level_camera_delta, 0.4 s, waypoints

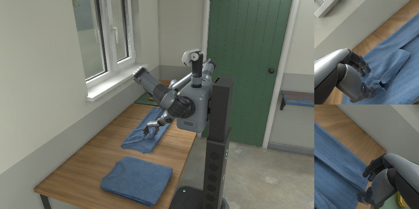R 34 828 1847, 0 100 -1, -96 0 28, 37, tips 17 20 124, 26 73 124, 6 73 125, -15 73 121. L -68 836 1350, -20 98 7, 91 21 -35, 37, tips 17 -20 123, 26 -73 125, 6 -74 125, -15 -73 121. Base. Camera 895, -1 41 91, 100 3 0

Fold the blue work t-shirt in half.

R522438474500444500500t500500500i501501500m500500500r500500500 L495441500495507488501t500500500i500500500m500499499r499500500 B500500500
